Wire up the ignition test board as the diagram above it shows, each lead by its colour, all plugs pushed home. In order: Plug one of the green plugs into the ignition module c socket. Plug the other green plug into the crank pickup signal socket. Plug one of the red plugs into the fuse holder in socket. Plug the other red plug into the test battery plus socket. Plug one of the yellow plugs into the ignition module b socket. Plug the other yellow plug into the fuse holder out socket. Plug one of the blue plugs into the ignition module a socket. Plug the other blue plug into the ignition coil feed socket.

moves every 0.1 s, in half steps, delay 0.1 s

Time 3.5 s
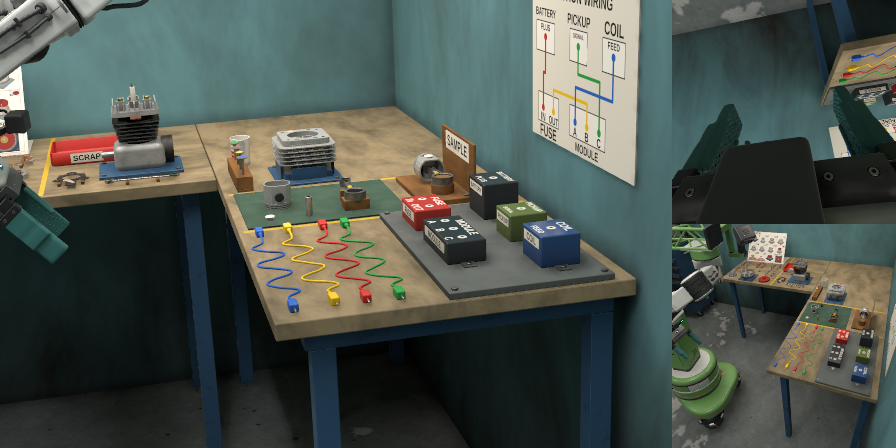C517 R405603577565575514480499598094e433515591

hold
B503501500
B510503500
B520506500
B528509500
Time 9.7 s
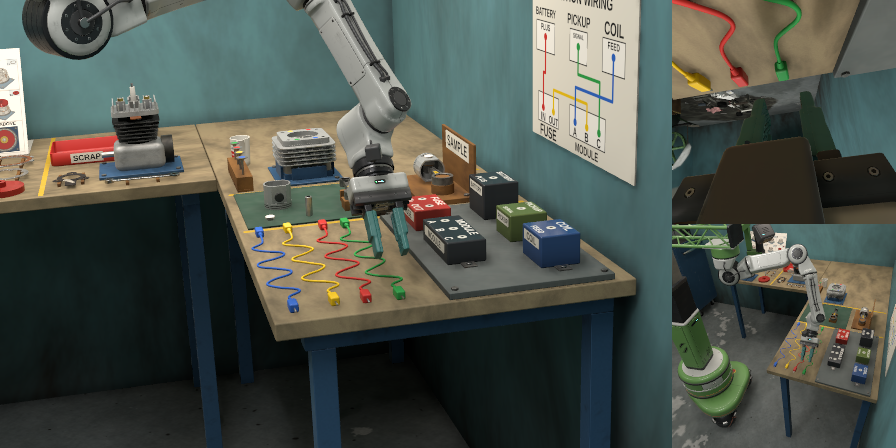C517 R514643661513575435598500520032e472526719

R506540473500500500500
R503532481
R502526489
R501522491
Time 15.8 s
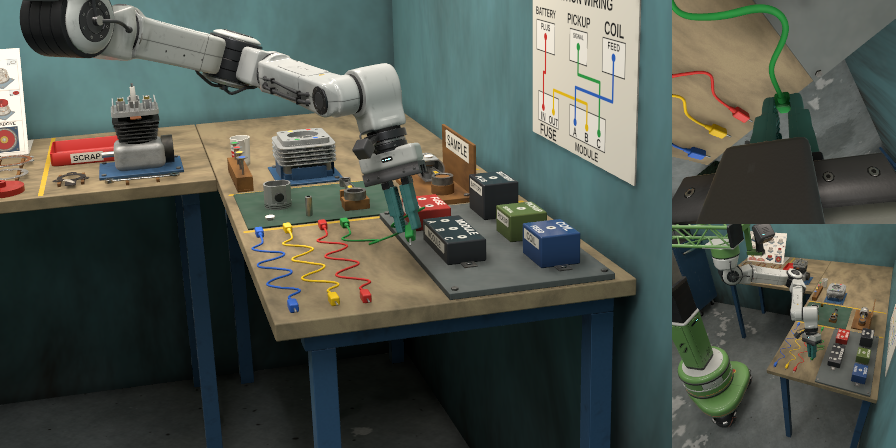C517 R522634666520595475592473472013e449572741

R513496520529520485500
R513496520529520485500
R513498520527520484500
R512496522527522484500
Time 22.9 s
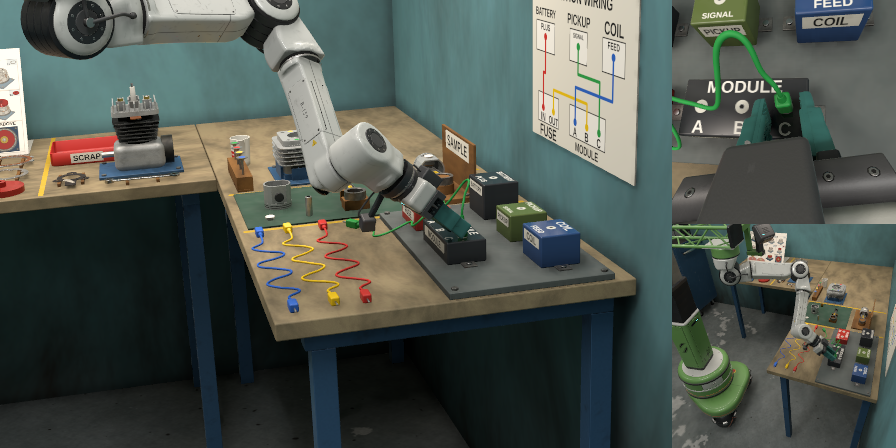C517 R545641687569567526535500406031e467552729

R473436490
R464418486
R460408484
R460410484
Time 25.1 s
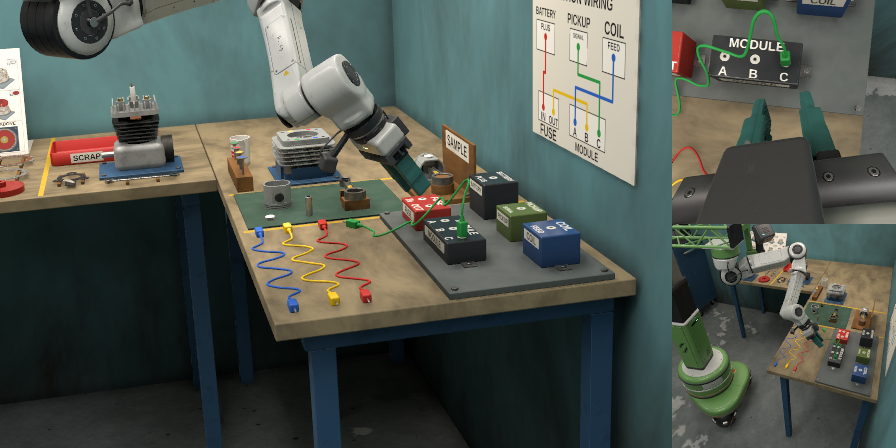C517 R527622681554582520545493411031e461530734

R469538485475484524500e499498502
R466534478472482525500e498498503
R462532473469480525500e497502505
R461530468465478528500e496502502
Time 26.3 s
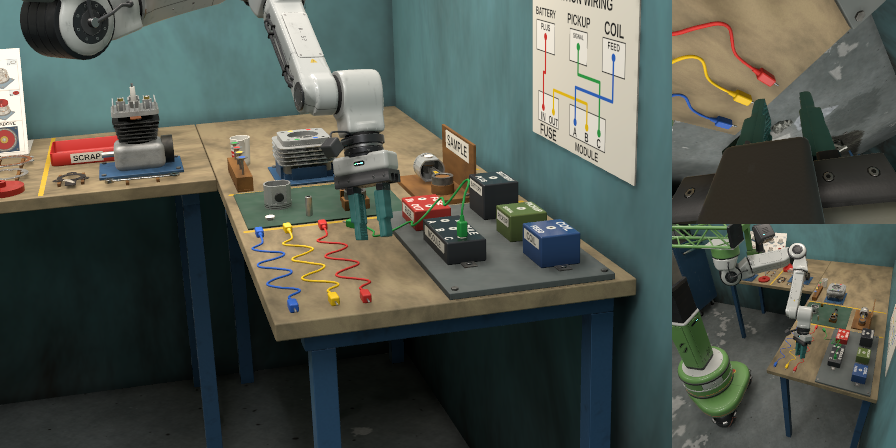C517 R507634657506591460592480467031e460532736

R509466439451452528500e498510503
R519456445452448526500e493504507
R530452453452446523500e493504507
R541450462452444523500e497510505
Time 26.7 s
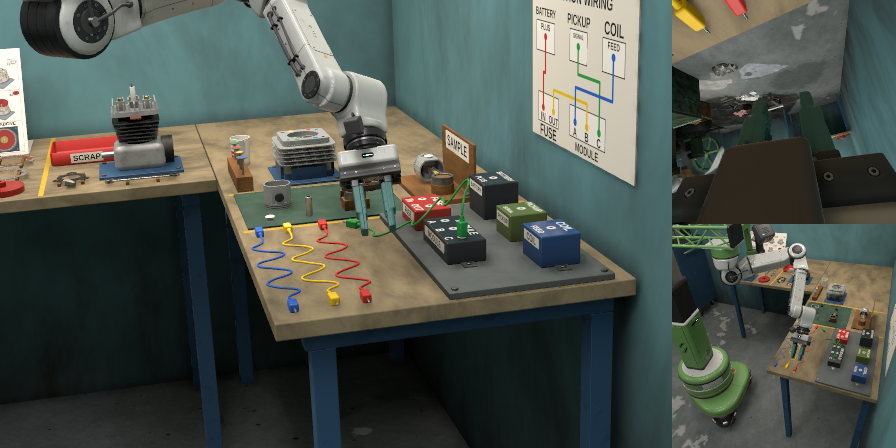C517 R509626644509573432600494507031e459532737

R551448473453440525500e496508507
R559450486455438526500e496510507
R565454499456436524500
R569458511458436525500
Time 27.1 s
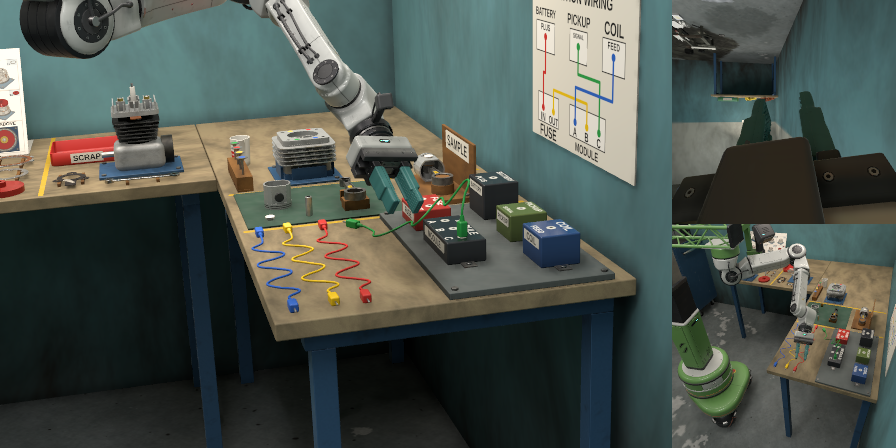C517 R521616640532551420586520547031e458533738

R567464525460434524500e493506507
R566472538464432527500e498508503
R561482549465432528500e498506503
R553490558470432528500e498506503
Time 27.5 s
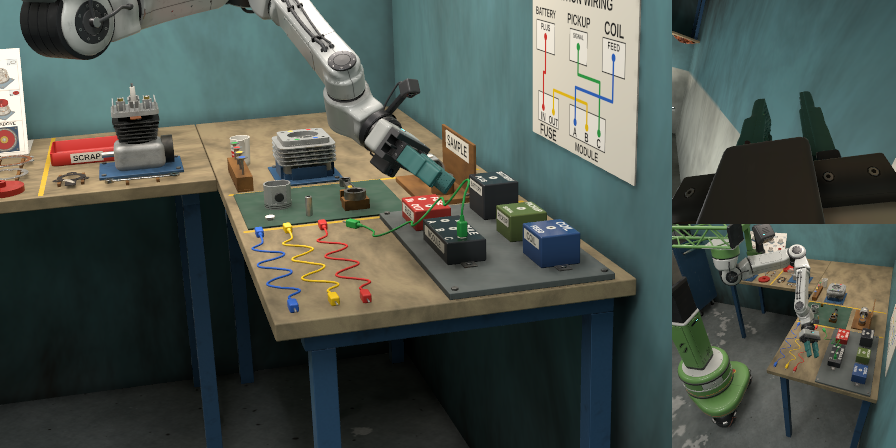C517 R535608646561538430549550571031e457535739

R543502566472434529500e494504506
R534506569473434530500e494502506
R521516571477436533500e494504506
R508522572479438532500e498508503
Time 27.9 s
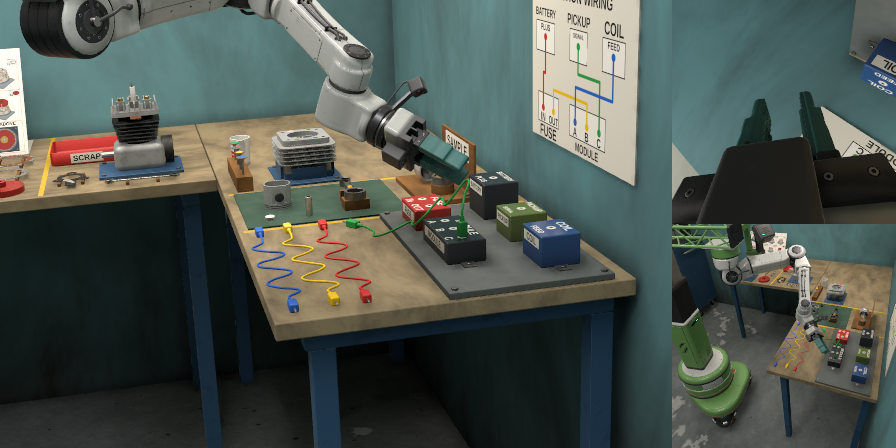C517 R544609660580542457501571570031e456536740

R498528577484438532500e498508503
R491534587487436535500e499508502
R486540603494432534500e499508502
R479542617502432534500e499510502
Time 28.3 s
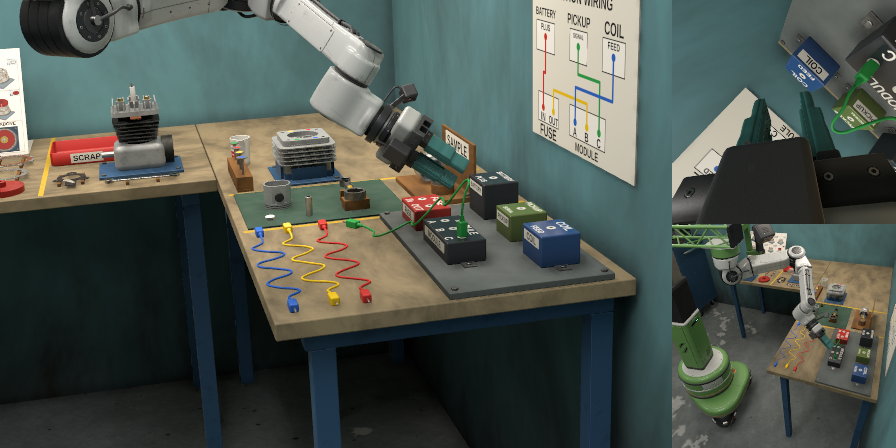C517 R543616677580559489454572551031e455537741

R471542626510436533500e499510502
R463540628515440531500e499512502
R455530621518444531500e499512502
R448526610517450532500e499514502
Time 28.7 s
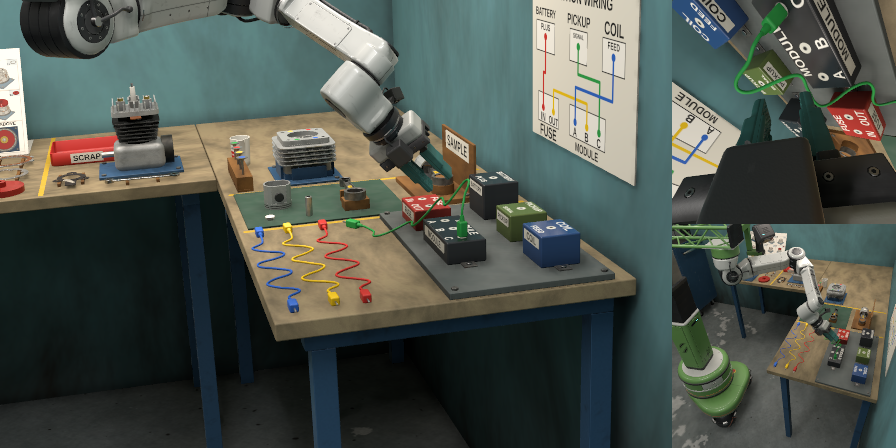C517 R537624703560575528420555526031e454539742

R442520598517454532500e499514502
R439514584515458531500e502514501
R437508571514462530500e502512501
R438506560512466529500e501512503
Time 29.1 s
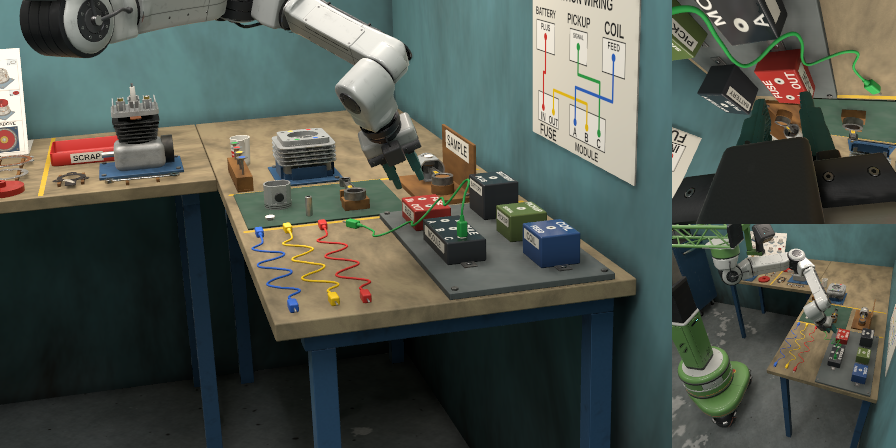C517 R525628723529581551406533502031e454542743

R440500549510470528500e498512503
R445498538508472524500e499510502
R450498530506476523500
R456494524506480520500
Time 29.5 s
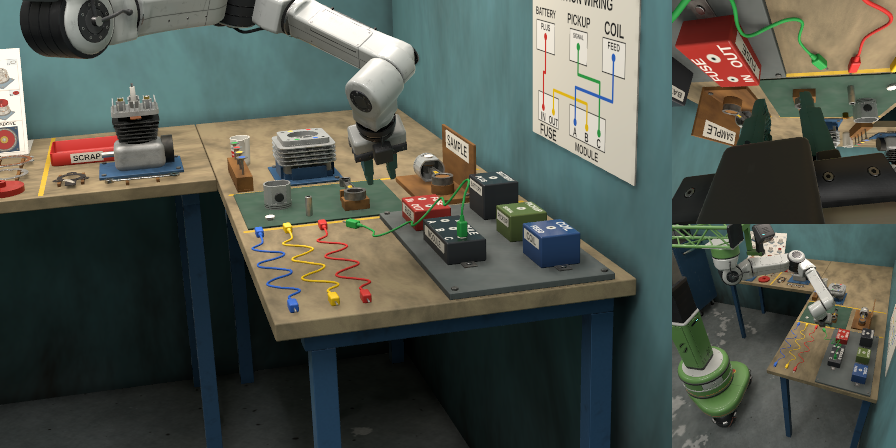C517 R512629733502580560403515483031e453545744

R462492518502484518500
R469494515502486516500
R475496510502488511500
R482496505502492508500
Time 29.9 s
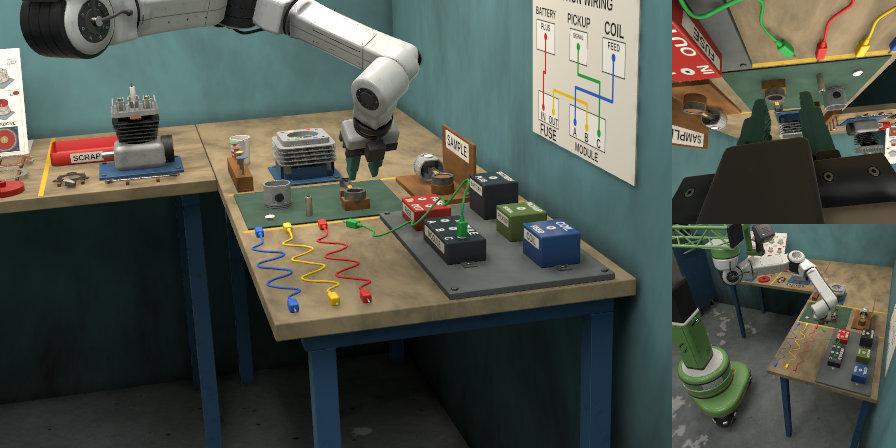C517 R505627736485578561404503472031e453545744

R489496502501494506500
hold
hold
hold
R501506506498494499500
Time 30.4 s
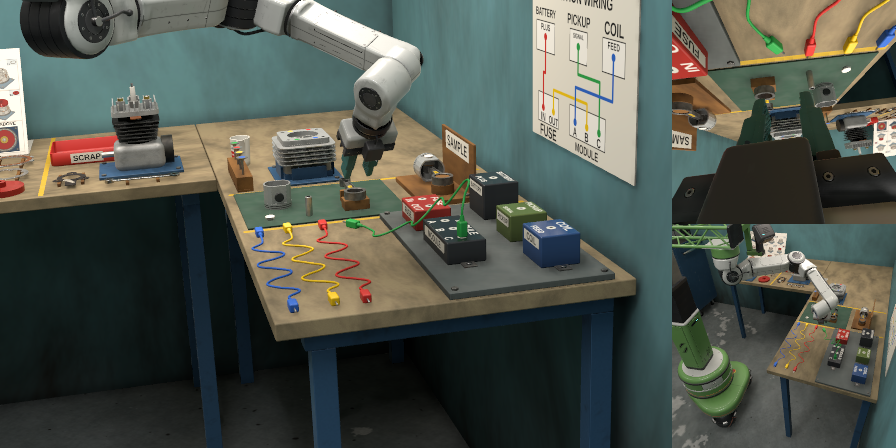C517 R503627737480577561405500468031e453545743

R503516509495486497500
R506524513490476493500
R509530513487470491500
R511534516487468491500
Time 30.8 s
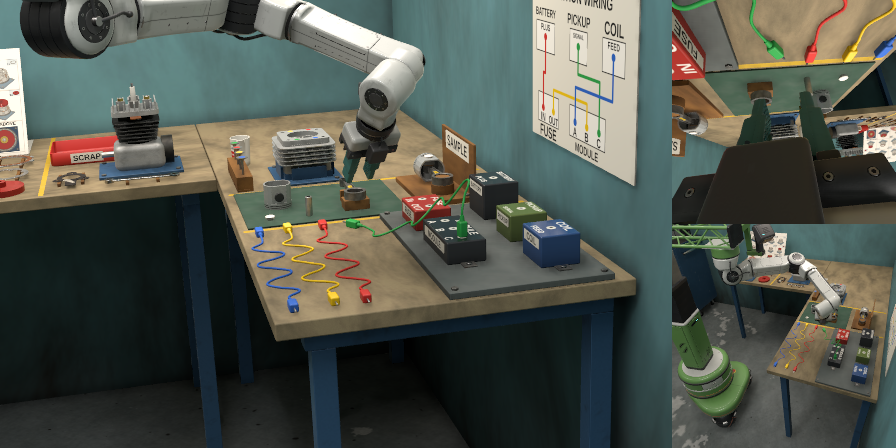C517 R503630739476580556409501459031e453549744

R511536516487468491500
R512534515487468491500
R510530514488470492500
R508522510492478495500
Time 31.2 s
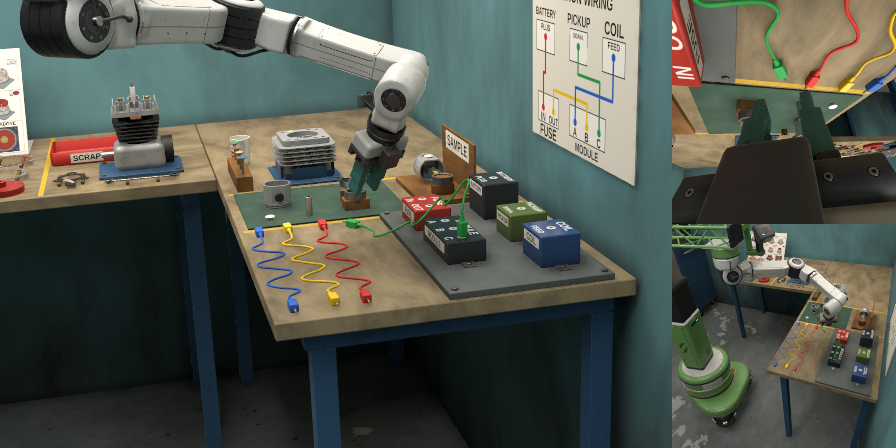C517 R506637742470586541421501439031e451556744

R505514508493486496500
R502508504498492496500
hold
R500500500500500500500
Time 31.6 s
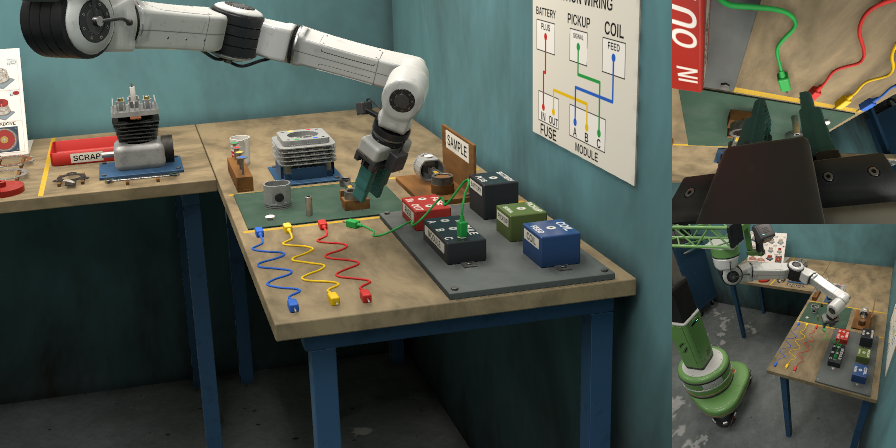C517 R507641744468589533429500429031e451560744

R500498500
hold
hold
hold
R490514508503500502500
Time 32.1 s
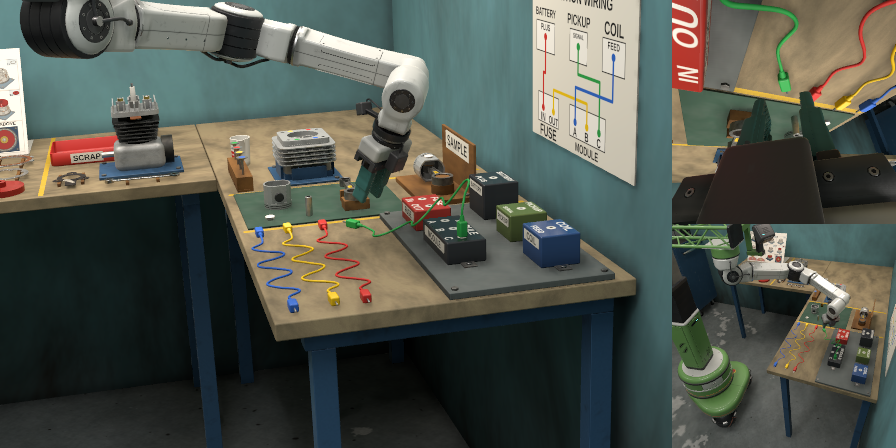C517 R507641744468589532429500429031e451560744

R482530517504500505500
R475544524506500506500
R475546524507500507500
R481540519
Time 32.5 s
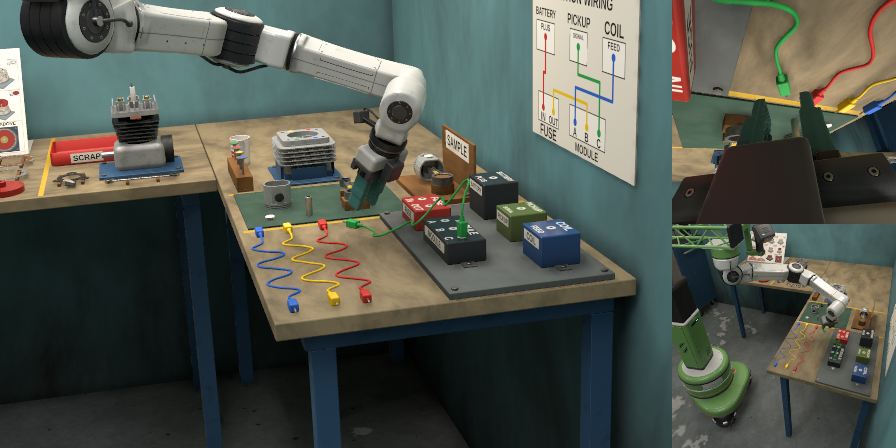C517 R504646747465587535429500429031e450563743

R488532511503500502500
R492526509
R494524506502500501500e500508496
Re505502496
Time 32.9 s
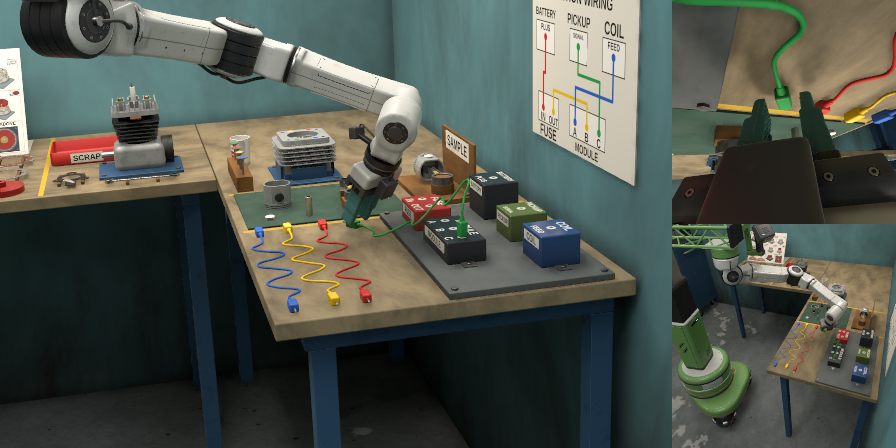C517 R501654750463585537429500429031e450568742

R499502502
hold
R500500500500500500468
hold
hold
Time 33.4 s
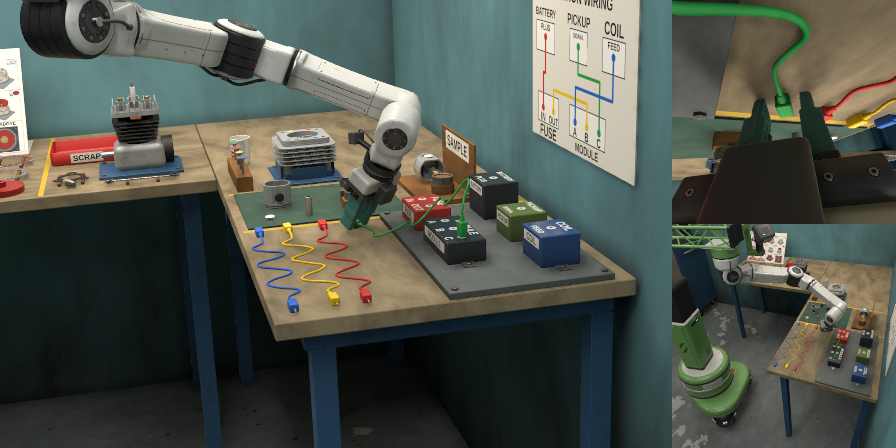C517 R500656750463585538429500429031e450568742

hold
hold
hold
hold
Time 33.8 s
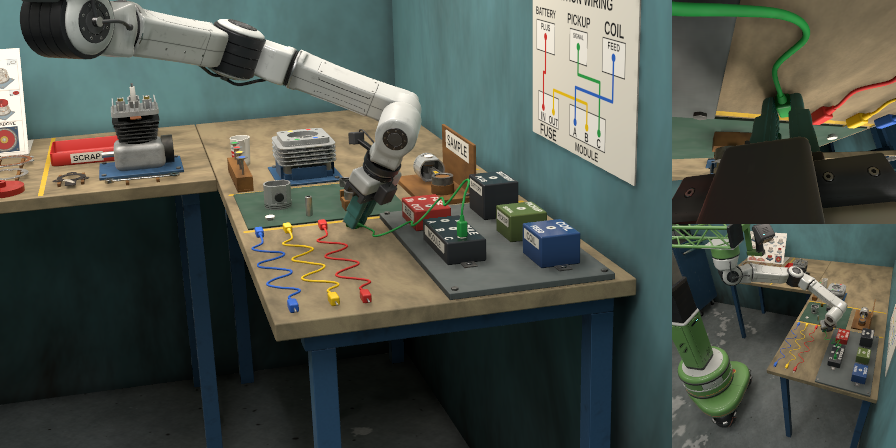C517 R501656750463585538429500429014e450568742

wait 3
R504476493497498493500
R511450486494494487500
R519426479491490477500
R525420469488488471500e466458535
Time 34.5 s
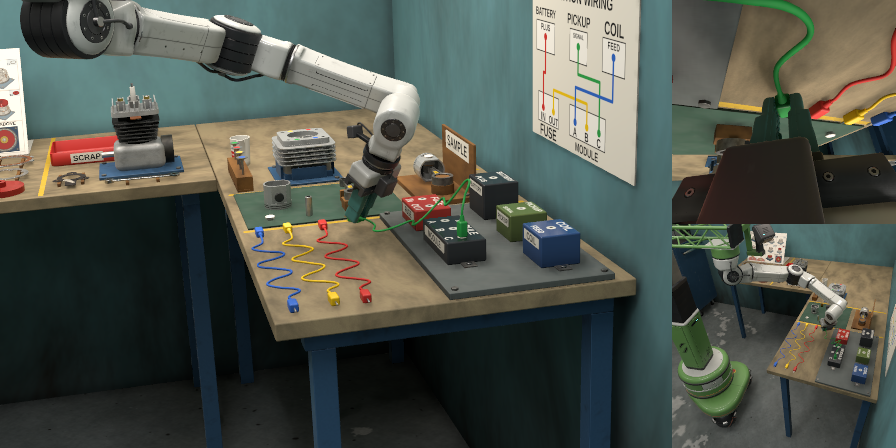C517 R502651749466587535431502428013e448565744

R528424464487486468500e462462533
R533440460486484467500e470476524
R535458456486486467500
R538470456484486466500
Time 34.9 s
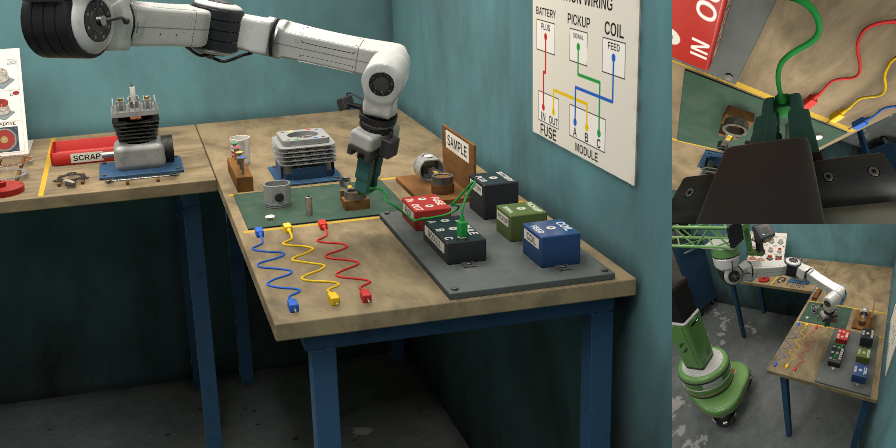C517 R508636742484596525439510421013e441558751

R539480454484486466500
R539484454487486465500
R539484451487486465500
R539484454487486465500
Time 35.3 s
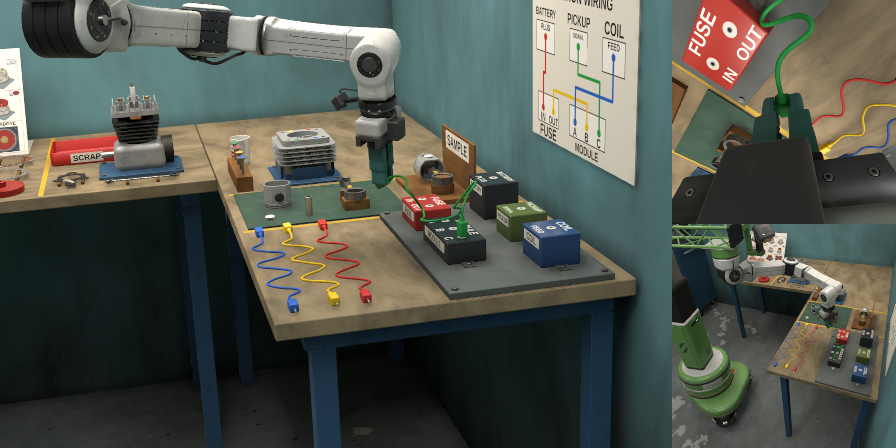C517 R516631732506599514451515414013e436560753

R541484455487486465500e483520504
R543484456487486465500e484522502
R547484461484486466500e487528499
R551486466484486466500e492532495
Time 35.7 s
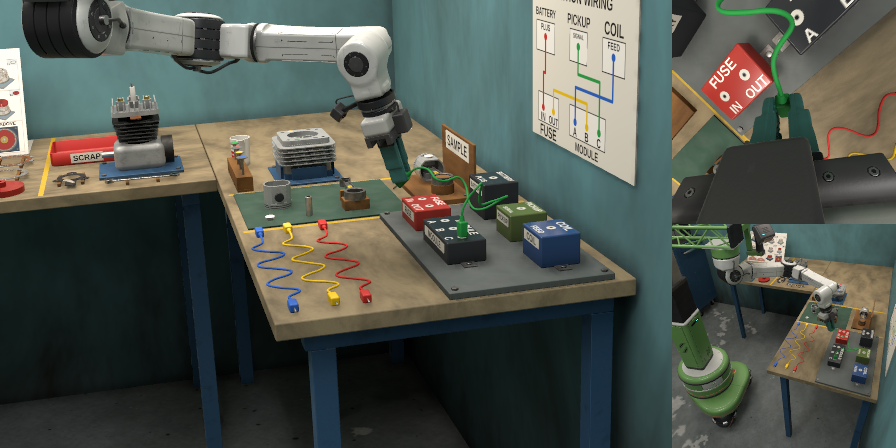C517 R524628723530595506465517408013e433565754

R555488474487486465500
R559490479487486465500
R566492486487486465500
R571494493487486465500
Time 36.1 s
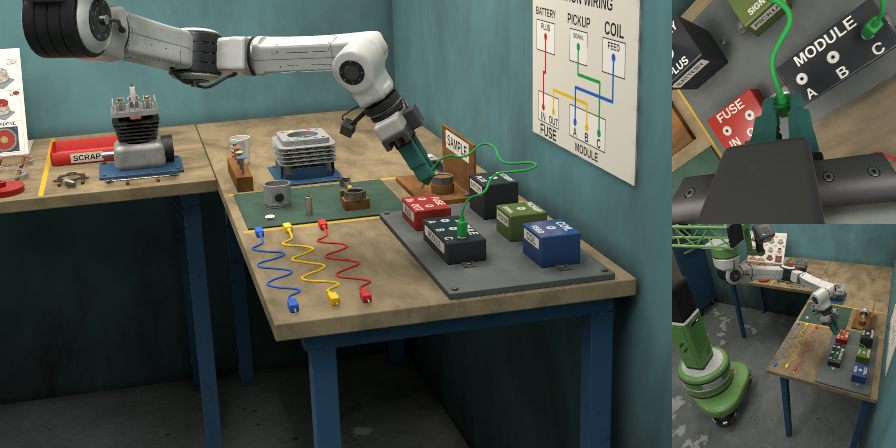C517 R536625716552586501478514403013e431572752

R574496496487486465500
R577496499487486465500e512542474
R580498502487486465500e517540470
R582498503487486465500e523540465
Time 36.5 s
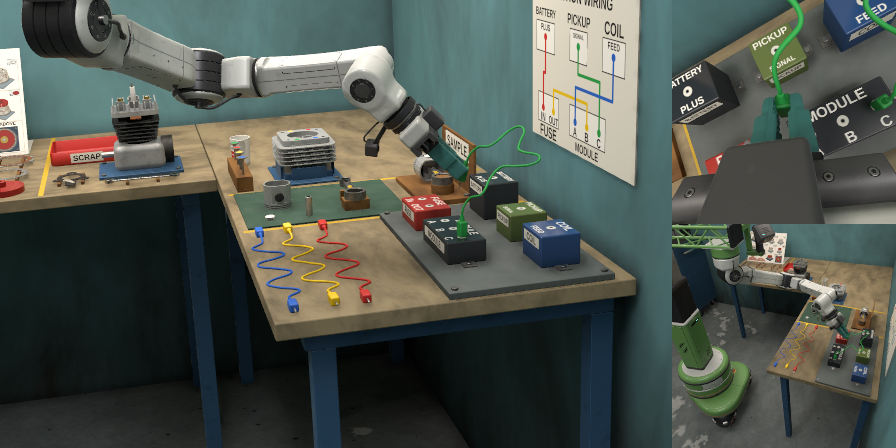C517 R552624715571570499491508401013e433581747

R583506501490488472500e536534459
R580512502494492480500e548518459
R568516501498496489500
R548516503499498494500
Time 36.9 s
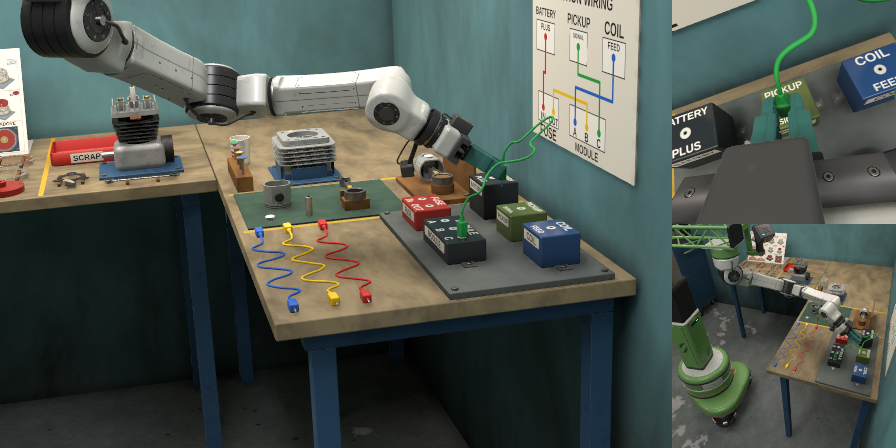C517 R569625716584555500500501400013e440587740

R525508502
hold
hold
R500500500
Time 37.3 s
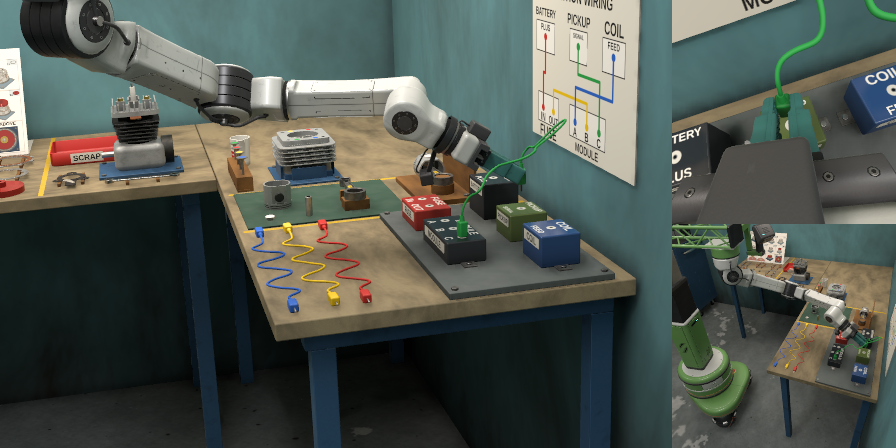C517 R575627716585553501501500400013e445587736

hold
hold
R500512500
R500526500
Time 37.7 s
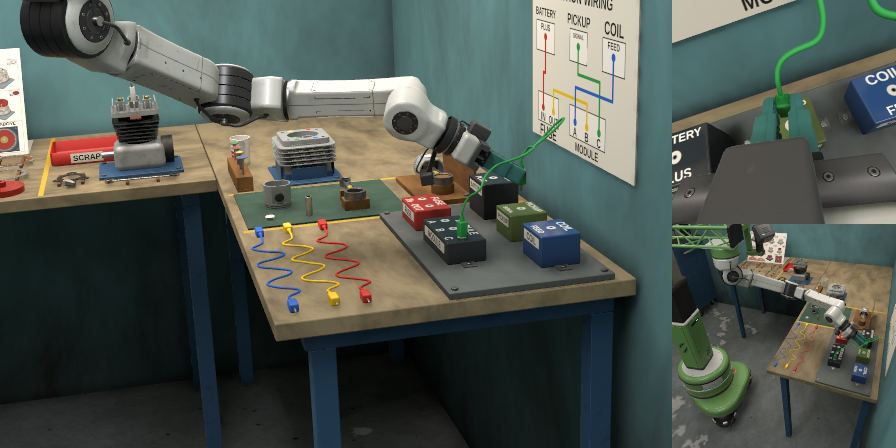C517 R576628716585553501501500400013e446587736

R499534497
R498530499
R500526500
R500520500
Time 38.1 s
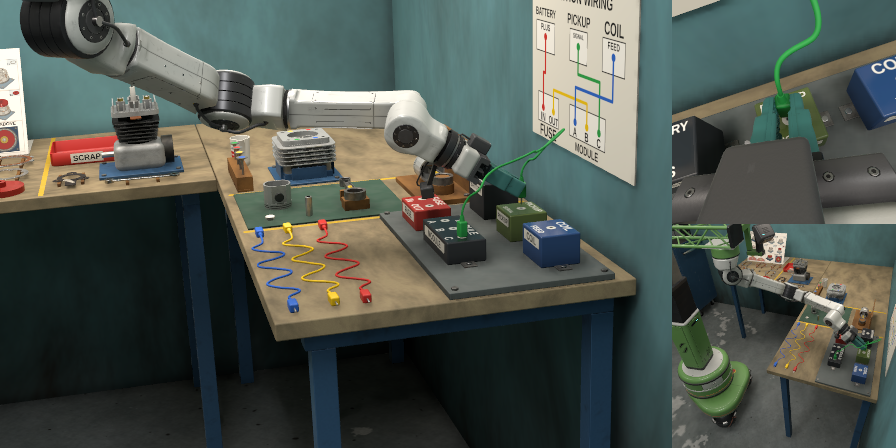C517 R575634716585553501501500400013e446590734

R498516499501500503500
R498516499
R498514499
hold
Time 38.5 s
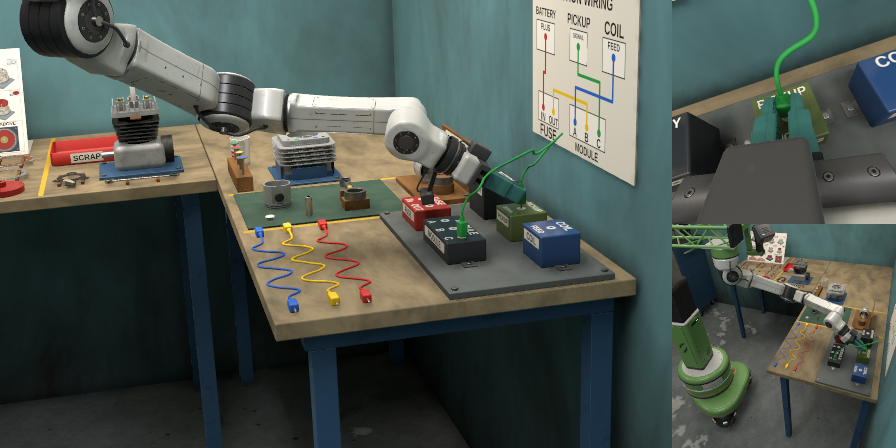C517 R575637716585553501501500400013e446591733

hold
hold
R498520499500500504500
R497530498500500507500
R495540497501498510500e510498492
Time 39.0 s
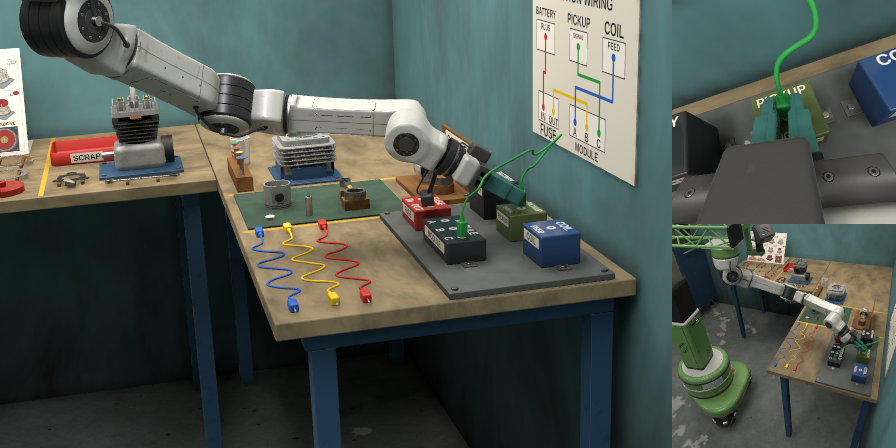C517 R575638716585553501501500400013e446591733

R492550497500498512500
R492546497500500512500
R492540497
R495528497500500512500
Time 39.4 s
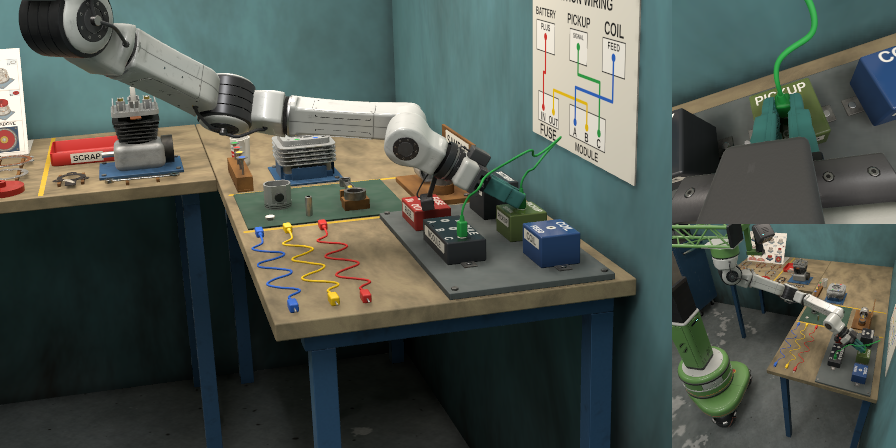C517 R575639716585552501501500400013e446591732

R497516498500500507500
R498506499501500506500
R501498498501500503500
R501496498
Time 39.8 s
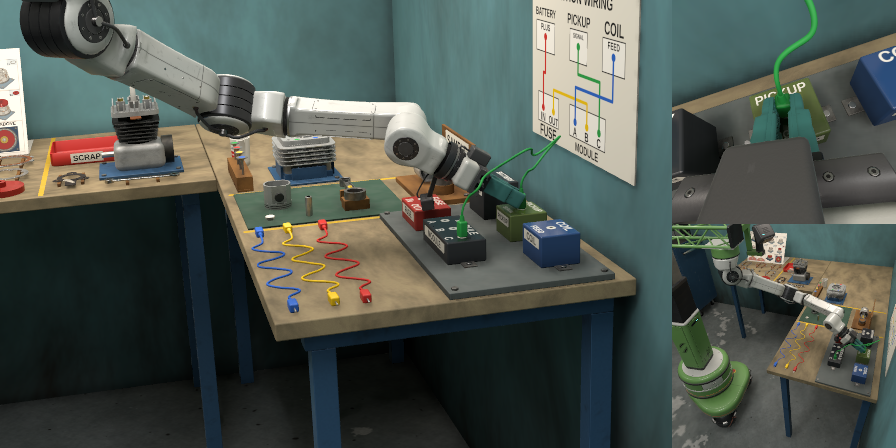C517 R575639716585553501501500400013e446591733

hold
hold
R500496500500500500518
hold
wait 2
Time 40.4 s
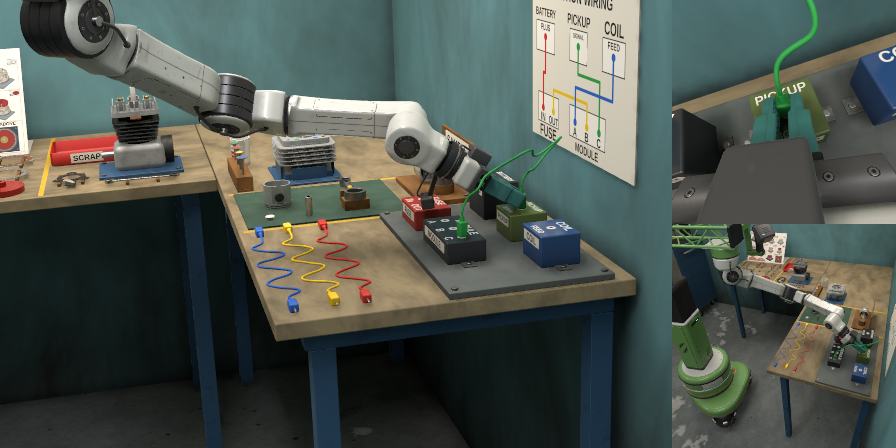C517 R575639716585553501501500400013e446591733

hold
hold
hold
hold
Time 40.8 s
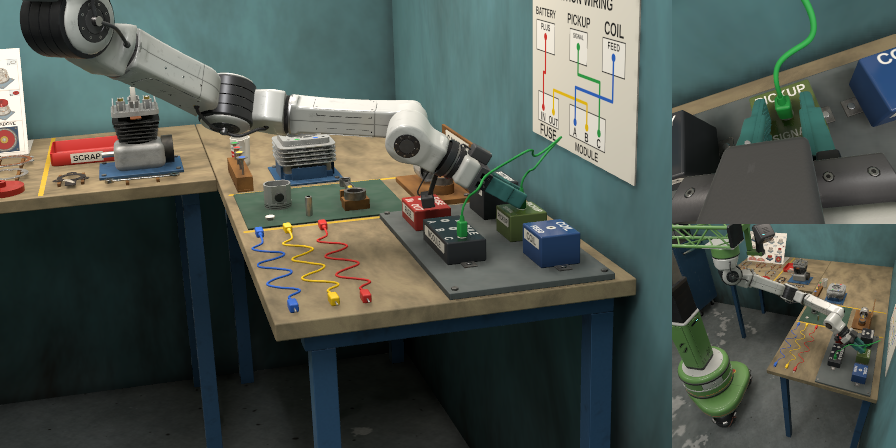C517 R576638716585553501501500400031e446591733

hold
hold
R487480499
R472458499
R455436500503502502500e461488539
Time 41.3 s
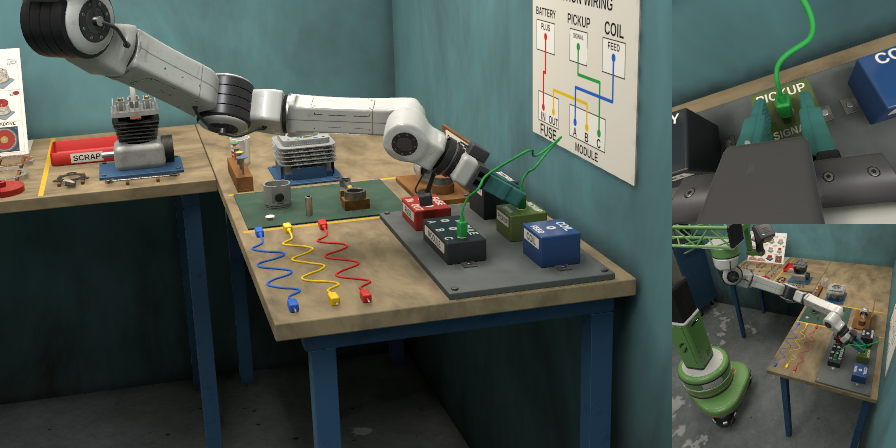C517 R574636716585553501501500400031e445591733

R441430500506506506500
R431442500510510514500
R426466500518514521500
R431484500521518526500
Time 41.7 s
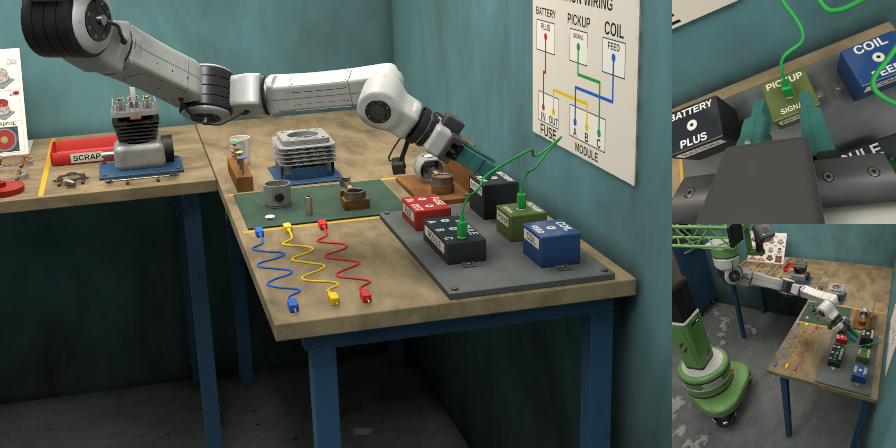C517 R561623716581559501496506400031e436587742

R434494503521520526500e483446537
R437496502521520526500
R435496501520520527500
R436496504520518527500
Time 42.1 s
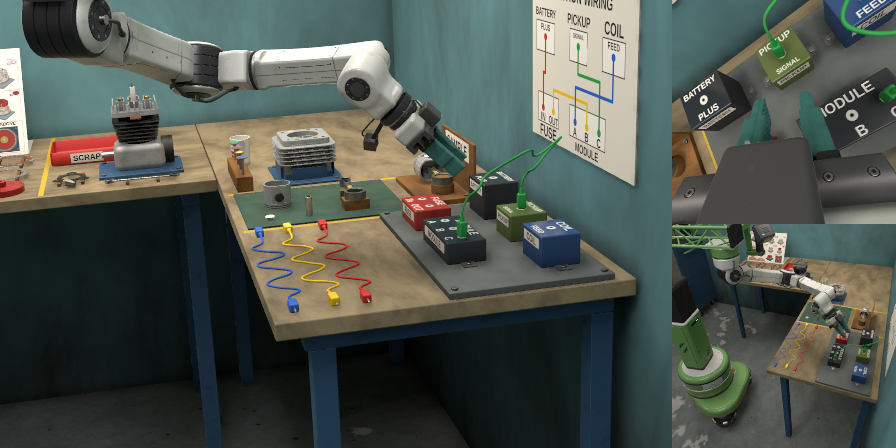C517 R547622716570572501481520404031e431577750

R436498504523518527500
R439498506523520527500
R441502507520520527500e496448517
R443504511520518527500
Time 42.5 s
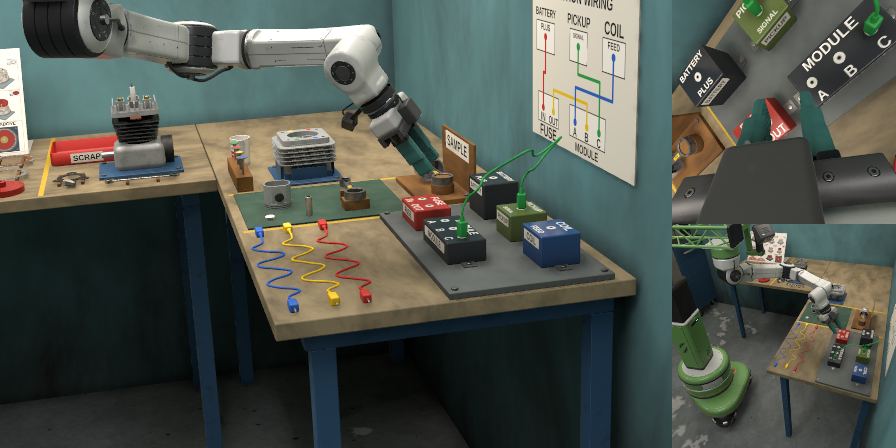C517 R534621718555583505464529412031e429568754

R445506512521518526500
R448508514521518526500
R451512516521518526500
R454514516521518526500
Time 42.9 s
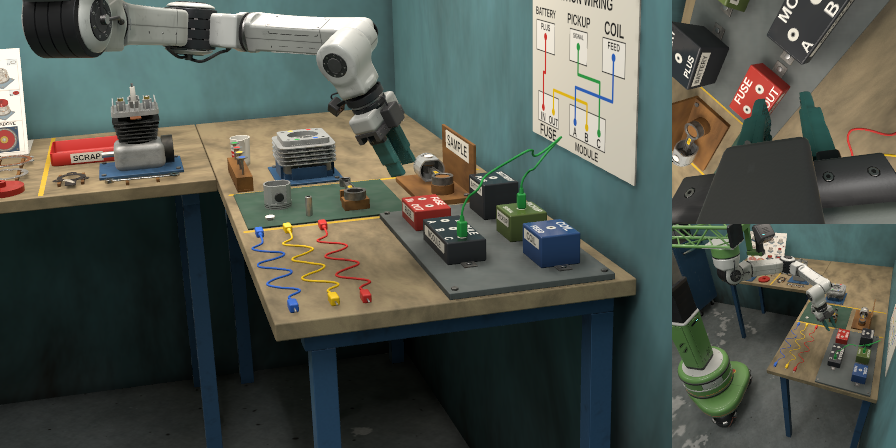C517 R523623721540591512447534422031e429559757

R456516520521518526500
R459518523521518526500e508488498
R460520524521518526500e507502497
R462522523521518526500e510504495
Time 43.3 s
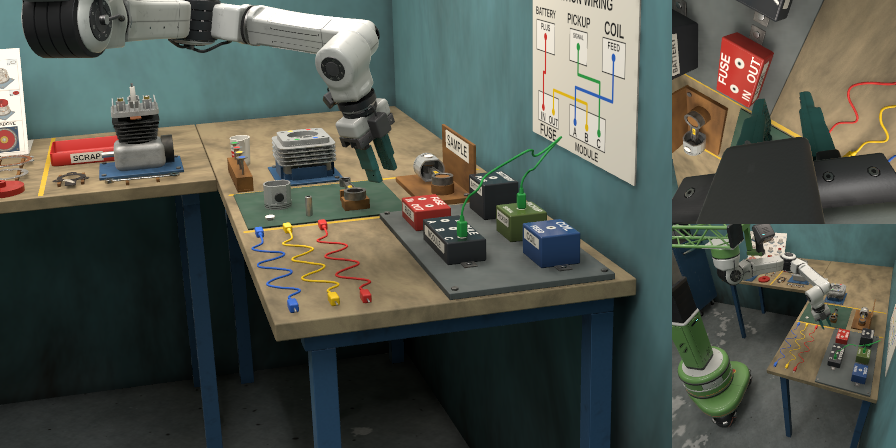C517 R514626725525594522431534436031e431554757

R462520523521518526500
R460518524521518526500e513494494
R460520524521518526500e509496497
R462520523520518525500e513492494
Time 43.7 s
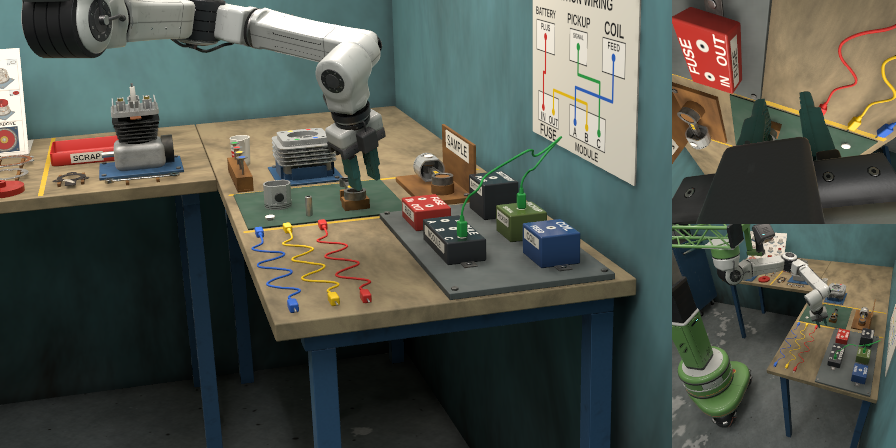C517 R505631730512593535417528451031e433554756

R463518524523518524500
R463518524523518524500
R462518523521518526500
R462518526521518526500
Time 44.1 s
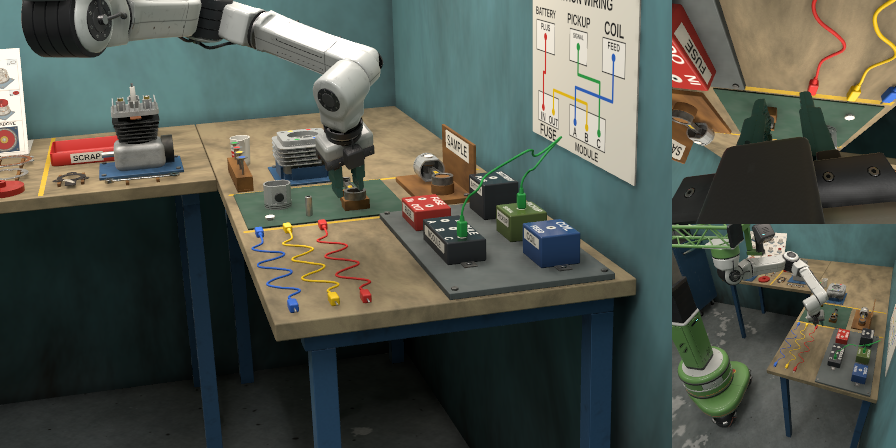C517 R498635735501588548408519467031e436552754

R463516524521518526500
R464516522520516525500
R468514520519516522500
R475510517515512517500
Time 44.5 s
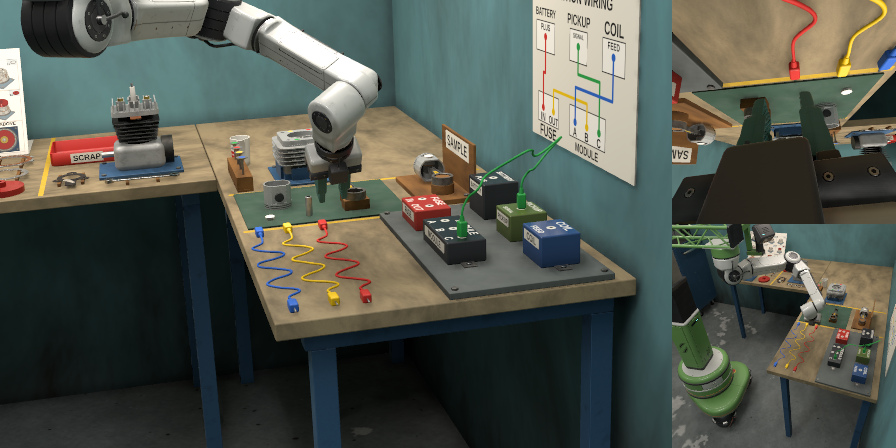C517 R490639740493579561402506481031e440551752

R484506511510508511500
R491502506504504505500
R497502501
hold
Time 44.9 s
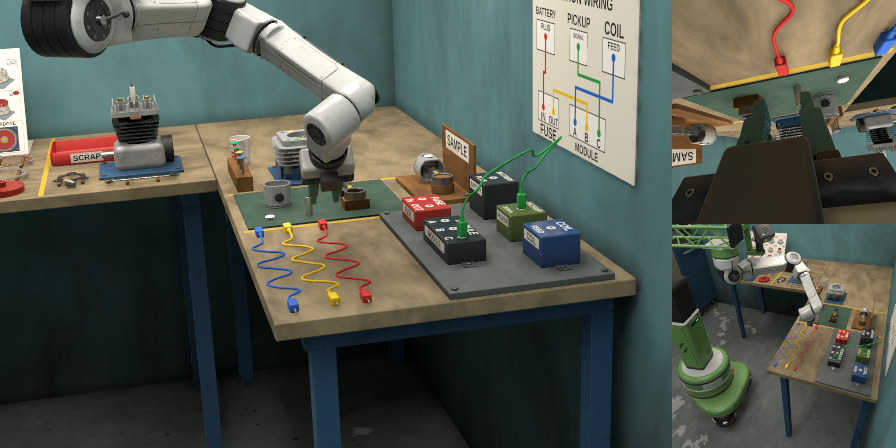C517 R487640742491574566401500487031e442551751

hold
R498514511500498500500
R496532524500496500500
R494544532500494500500
R494546534
